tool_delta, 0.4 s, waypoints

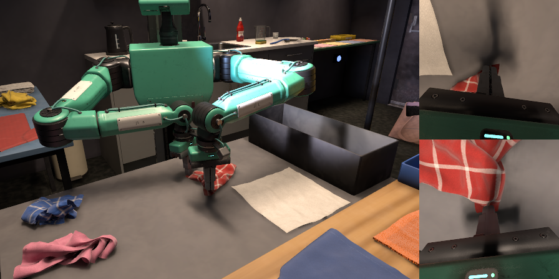R -80 520 931, 7 100 -4, -56 1 -83, 0. L -8 479 776, 0 100 0, -97 0 -24, 2. Base. Camera 534, -1 40 92, 100 2 0

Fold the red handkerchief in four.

R499499496501500501501 L500500501500501508503 B500500500
